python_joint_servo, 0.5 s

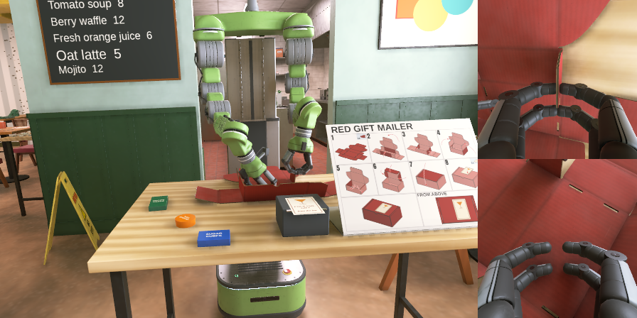R joints -9 -3 55 35 69 -122 18, 453 -22 12, -27 41 -87, 83 56 1, 14, tips 18 -15 131, 18 15 131, -18 16 131, -18 -15 130. L joints -8 -38 59 82 58 -128 -34, 372 108 45, -1 -20 -98, 0 98 -20, 0, tips 18 8 130, 18 -6 130, -18 -5 129, -18 5 129. Torso joints 724. Base. Camera 1499 -174 368, -97 6 -22, 7 100 -4
right.servo_j([-0.166, -0.056, 0.953, 0.613, 1.199, -2.126, 0.318])
right.gripper.move(0.014)
right.move_thumb(0.018, -0.015, 0.131)
right.move_index(0.018, 0.015, 0.131)
right.move_middle(-0.018, 0.016, 0.131)
right.move_ring(-0.018, -0.015, 0.130)
left.servo_j([-0.133, -0.656, 1.031, 1.436, 1.011, -2.243, -0.586])
left.gripper.move(0.000)
left.move_thumb(0.018, 0.008, 0.130)
left.move_index(0.018, -0.006, 0.130)
left.move_middle(-0.018, -0.005, 0.129)
left.move_ring(-0.018, 0.005, 0.129)
torso.move(0.724)
base.move(0.000, 0.000, 0.000)

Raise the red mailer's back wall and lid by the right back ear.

right.servo_j([-0.163, -0.043, 0.930, 0.600, 1.201, -2.116, 0.303])
right.move_middle(-0.018, 0.020, 0.134)
right.move_ring(-0.018, -0.021, 0.135)
left.servo_j([-0.109, -0.447, 1.106, 1.092, 1.173, -2.430, -0.454])
left.move_thumb(0.018, -0.007, 0.120)
left.move_index(0.018, 0.015, 0.115)
left.move_middle(-0.018, 0.014, 0.115)
left.move_ring(-0.018, -0.014, 0.115)
